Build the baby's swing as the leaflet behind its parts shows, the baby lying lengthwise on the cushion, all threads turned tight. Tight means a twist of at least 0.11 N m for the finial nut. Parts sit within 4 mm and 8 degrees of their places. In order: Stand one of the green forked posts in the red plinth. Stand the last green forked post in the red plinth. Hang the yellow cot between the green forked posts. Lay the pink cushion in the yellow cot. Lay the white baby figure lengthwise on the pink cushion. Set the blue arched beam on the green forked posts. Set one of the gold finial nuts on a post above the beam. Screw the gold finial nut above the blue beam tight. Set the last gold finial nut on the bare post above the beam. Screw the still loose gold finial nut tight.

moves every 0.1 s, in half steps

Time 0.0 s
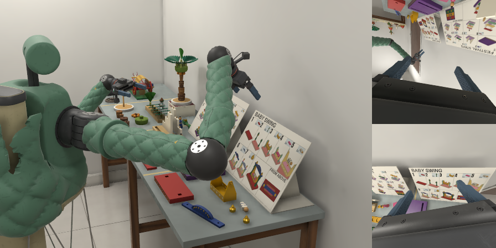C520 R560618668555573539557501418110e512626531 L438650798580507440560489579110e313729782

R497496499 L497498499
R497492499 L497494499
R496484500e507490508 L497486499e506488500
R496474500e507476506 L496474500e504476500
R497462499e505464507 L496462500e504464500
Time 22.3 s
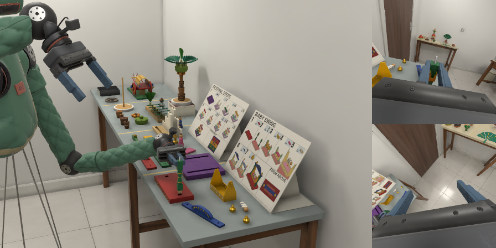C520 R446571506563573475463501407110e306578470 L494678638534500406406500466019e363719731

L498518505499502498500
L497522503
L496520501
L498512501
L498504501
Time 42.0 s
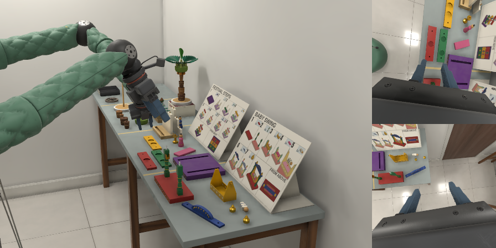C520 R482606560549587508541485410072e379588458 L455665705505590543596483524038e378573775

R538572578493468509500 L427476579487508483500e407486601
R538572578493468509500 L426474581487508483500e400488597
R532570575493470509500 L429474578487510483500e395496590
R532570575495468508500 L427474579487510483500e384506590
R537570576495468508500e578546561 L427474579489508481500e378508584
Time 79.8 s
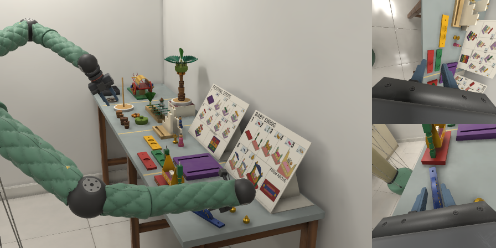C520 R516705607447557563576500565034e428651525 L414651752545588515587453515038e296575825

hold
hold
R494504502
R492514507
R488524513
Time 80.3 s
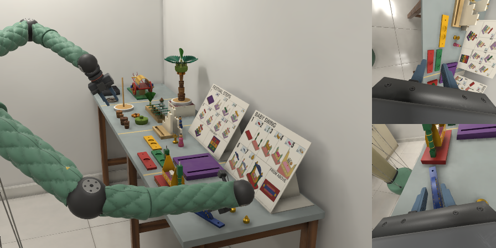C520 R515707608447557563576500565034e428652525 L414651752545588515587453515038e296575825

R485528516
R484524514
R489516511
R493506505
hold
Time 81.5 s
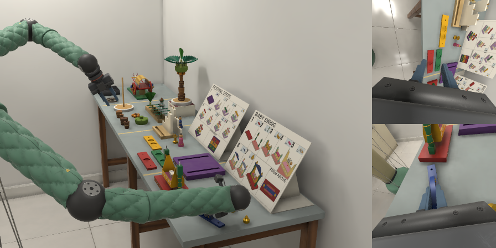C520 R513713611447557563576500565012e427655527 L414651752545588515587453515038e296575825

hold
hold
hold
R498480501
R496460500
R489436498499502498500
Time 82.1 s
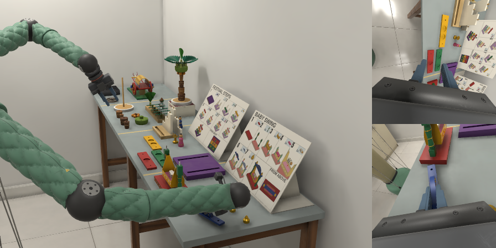C520 R512710611447557563576500565012e427653525 L414651752545588515587453515038e296575825

R476420498500504500500
R452418497500510500500
R430426496500514500500
R423432501502514499500
R424430513503514501500e465474436
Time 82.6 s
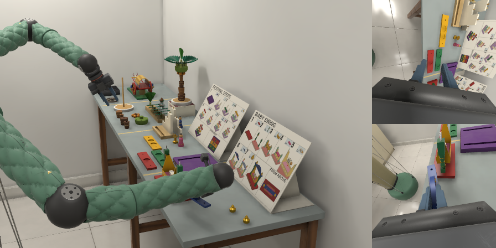C520 R499690610454558567582500558012e418647505 L413651751545588515587453515038e296575825

R433430531501516502500
R441424548500516500500
R455430564500514500500
R466432575501516502500
R478438583503516501500
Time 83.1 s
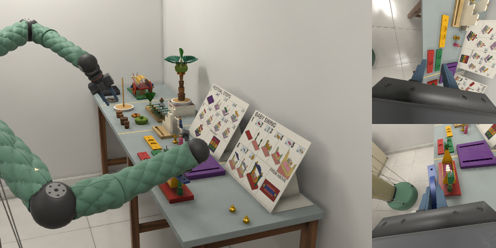C520 R486672624463558572589500545012e414641496 L414651752545588515587453515038e296575825

R486442588502514499500
R493448596502514499500
R497456599502512499500
R500470598500508500500
R500484598500506500500
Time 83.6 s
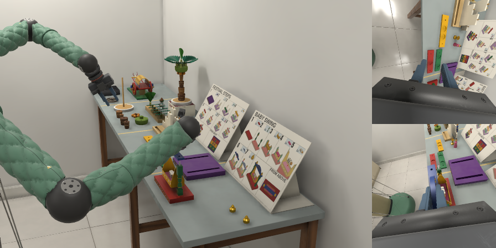C520 R485661648471558577594500535012e422643508 L414651752545588515587453515038e296575825

R499514584
R496542559
R496544529
R497532510
R497514499
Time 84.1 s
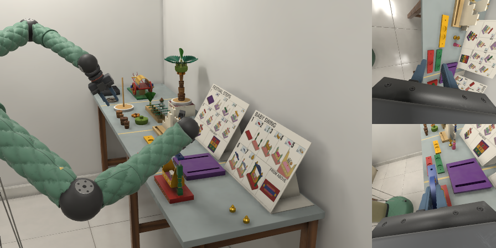C520 R485669662472557577594500534012e425649518 L414651752545588515587453515038e296575825

hold
hold
hold
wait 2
R499496496
hold
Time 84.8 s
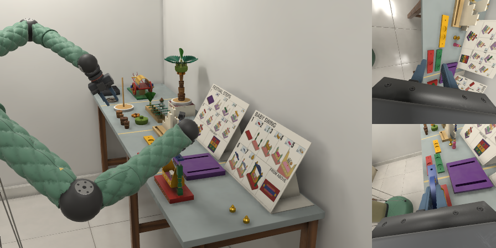C520 R485670662472557577594500534012e425650518 L414651752545588515587453515038e296575825

hold
hold
R500504500
R500512500
R498522501502500499500
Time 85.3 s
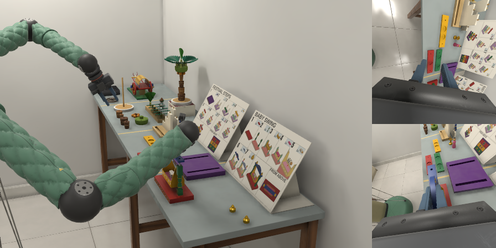C520 R485672662472557577594500534012e425650518 L414651752545588515587453515038e296575825

R497526499
R497522499
R499514498
hold
R497500499
hold
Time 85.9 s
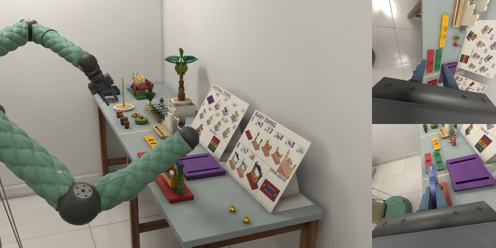C520 R485676662472557578594499534012e424652518 L413651752545588515587453515038e296575825

hold
R498500501500500500523
hold
hold
hold
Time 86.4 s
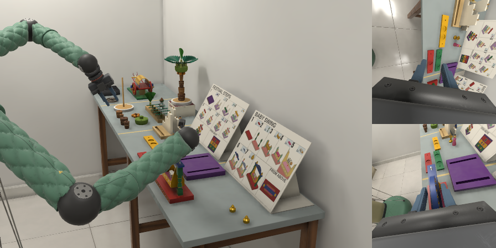C520 R485677662472557577594499534035e424653518 L414651752545588515587453515038e296575825

R499492498
R499478498
R499462498
R507444491495498498500e522470509
R522436479491496493504
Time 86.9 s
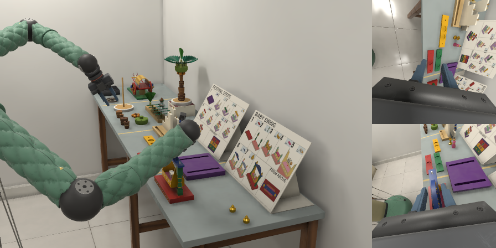C520 R487668661472559576594499535035e425649518 L414651752545588515587453515038e296575825

R549456460482494485500
R571494444474492482500
R586516432469490480500
R583526431469490480500
R583532431468490478500
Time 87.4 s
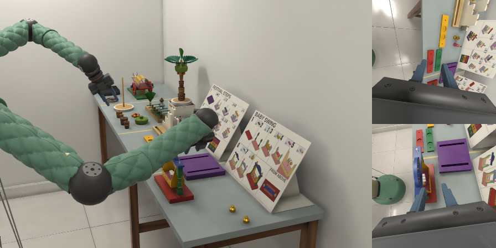C520 R507670645479579557590493543039e432638520 L414651752545588515587453515038e296575825

R582536433468488478500
R578542435467488480500
R577548437467488480500
R575556438467488480500
R570562442468486482500
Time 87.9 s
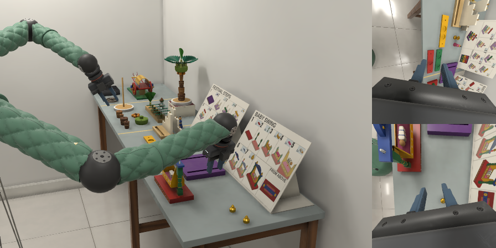C520 R528683628489595530583492555039e438632526 L414651752545588515587453515038e296575825

R565568446466486483500
R560574448466486483500
R553580453467488485500
R543582461472488487500
R527568475481492490500
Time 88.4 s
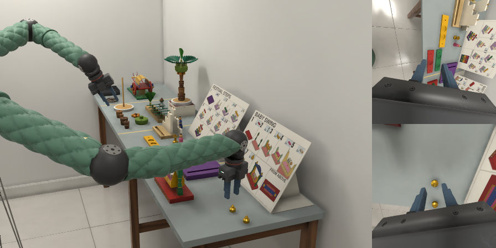C520 R542703616498600502575500566039e442632537 L414651752545588515587453515038e296575825

R509546490
R499522498497500497500
hold
hold
hold
hold
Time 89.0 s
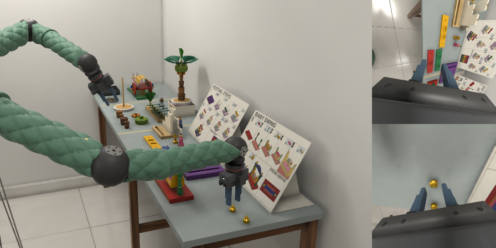C520 R543708615500600500575500566039e442634539 L414651752545588515587453515038e296575825

hold
R497504499
R497514499
R497524499
R497528499
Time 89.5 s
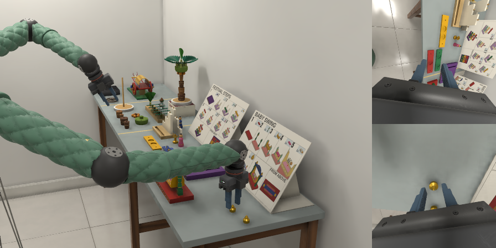C520 R543711615500600500575500566039e442635540 L414651752545588515587453515038e296575825

R497528499
R497520499
R497508499
R497500499
R498496501500500500462
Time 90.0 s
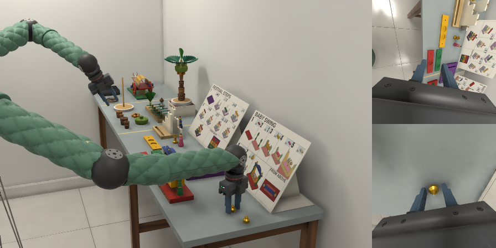C520 R543716615500600500575500566039e441637541 L414651752545588515587453515038e296575825

hold
hold
hold
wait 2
R497480499
R496458500
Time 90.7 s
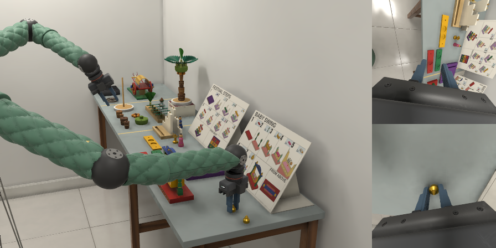C520 R543716615500600500575500566023e442637541 L414651752545588515587453515038e296575825

R490434502500498500500
R479422508500494500500
R456420521500486500500
R434430529501482502500
R423436535501480502500
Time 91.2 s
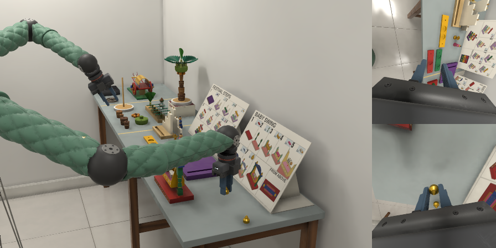C520 R534697619500600500569500573023e441630533 L414651752545588515587453515038e296575825

R422436538501478502500
R420436538501478502500
R420438536501478502500
R420438538500478500500
R420438538500476500500
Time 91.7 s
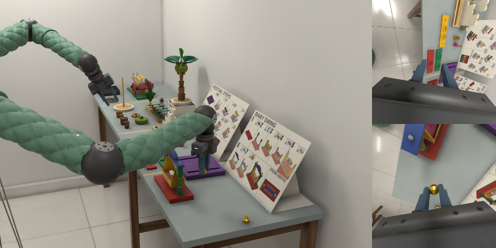C520 R514681629500600500553500585023e439625526 L414651752545588515587453515038e296575825

R420436538501478502500
R420440536501478502500
R425460534501480502500
R437482530501482502500
R460504519500488500500
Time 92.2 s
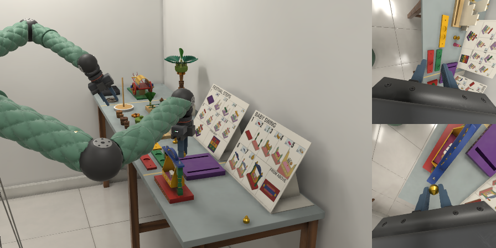C520 R495670638500600500536500593023e439622524 L413651752545588515587453515038e296575825

R485518506
hold
R499504498
hold
hold
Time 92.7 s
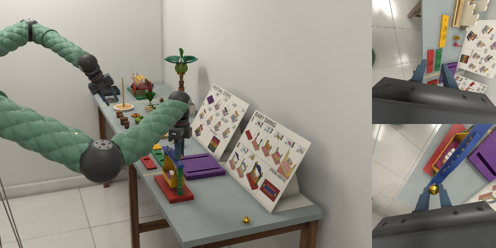C520 R493673639500600500534500594023e439623524 L414651752545588515587453515038e296575825

R498500501
R499506503
R499510503
R498510501
R498508501
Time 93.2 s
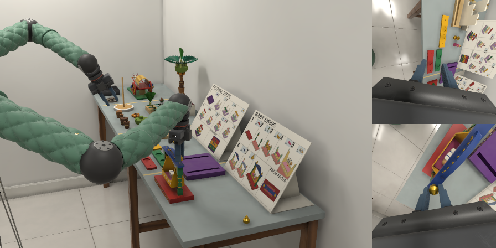C520 R493675640500600500534500594023e439624525 L414651752545588515587453515038e296575825

R497508499
R497508499
R499508498500502500500
R497504499500516500500
R497500499500538500500
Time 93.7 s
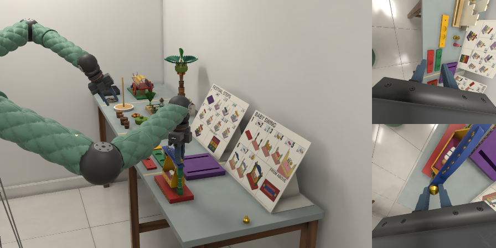C520 R493677640500600500541500591023e439625525 L413651752545588515587453515038e296575825

R497500499500570500500
R497500499500596500500
R497500499500606500500
R499500498500612500500
R499500498500612500500
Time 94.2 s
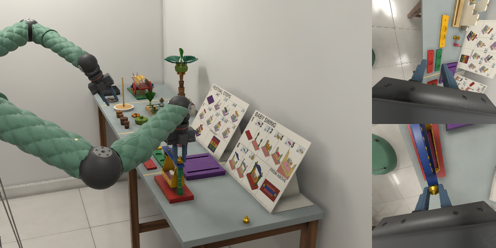C520 R493677640500600500597500524023e438629526 L414651752545588515587453515038e296575825

R497500499500610500500
R497500499500612500500
R497500499500612500500
R497500499500612500500
R497500499499610498500
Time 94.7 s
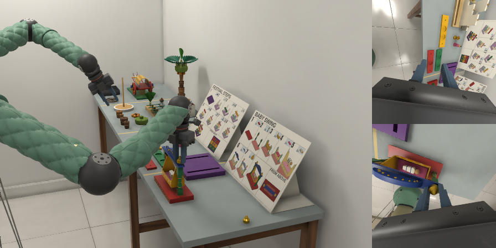C520 R493677640499600500579500438023e437634527 L414651752545588515587453515038e296575825

R497500499500610500500
R497500499500610500500
R499500498500612500500
R499500498500612500500
R497500499500614500500
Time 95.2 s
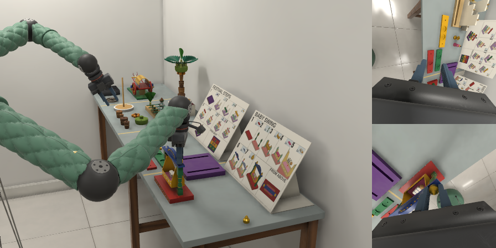C520 R493677640499600500479500402023e435640528 L414651752545588515587453515038e296575825

R497500499499610498500
R497500499499612498500
R497500499500610500500
R499500498500612500500
R499500498500608500500
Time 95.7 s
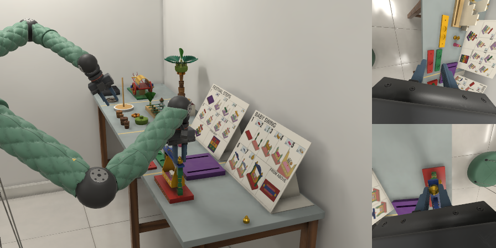C520 R493677639500600500406500466023e433647531 L414651752545588515587453515038e296575825

R498500501500584500500
R497500499500554500500
R499500498500528500500
hold
hold
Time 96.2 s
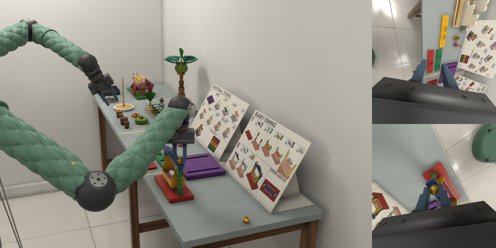C520 R493677640500600500400500501023e432650532 L413651752545588515587453515038e296575825

R497500499500500500510
R497500499500500500508
hold
hold
R499496498502496499500
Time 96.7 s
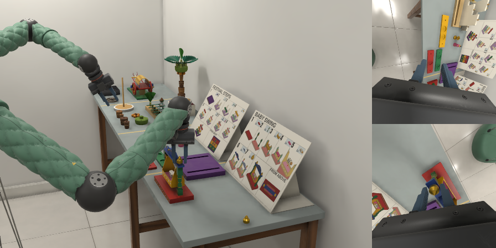C520 R493678640499600500400499501031e432651532 L414651752545588515587453515038e296575825

R499496498502482499500
R497496499500464500500
R497496499500434500500
R499498498500408500500
R499496496499394498500
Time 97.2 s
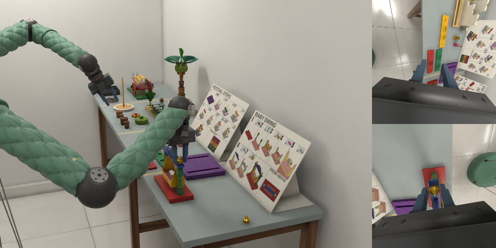C520 R493678640500600500415499448031e433647531 L414651752545588515587453515038e296575825

R497494499502394499500
R497496499500394500500
R499496498500394500500
R497496499500394500500
R497496499502392499500
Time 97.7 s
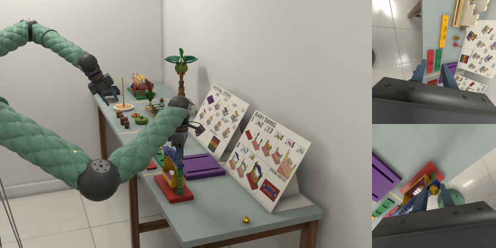C520 R493677640500600500497500400031e435640528 L414651752545588515587453515038e296575825

R497496499500392500500
R499496498500394500500
R499496498500394500500
R497498499500392500500
R498496501500394500500
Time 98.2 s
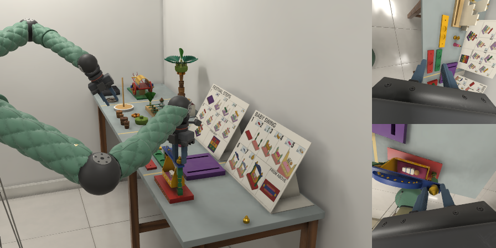C520 R493677639500600499575500434031e437634527 L414651752545588515587453515038e296575825

R497496499500394500500
R497496499501392502500
R497498499501392502500
R499498498502392499500
R499496498502392499500
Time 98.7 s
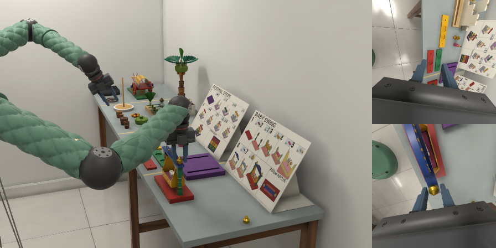C520 R493677639500600500594500535031e438629525 L414651752545588515587453515038e296575825

R497496499500392500500
R498496501500392500500
R497498499500392500500
R499496498500394500500
R497498499500392500500
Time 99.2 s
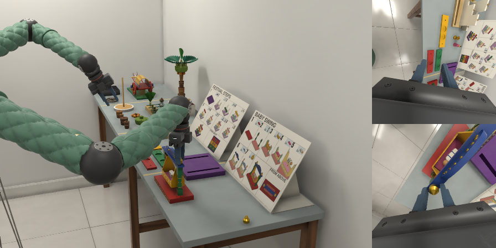C520 R493677639500600500523500597031e439625525 L414651752545588515587453515038e296575825

R497496499500392500500
R497496499500392500500
R498498501500398500500
R498498501500420500500
R497496499500446500500
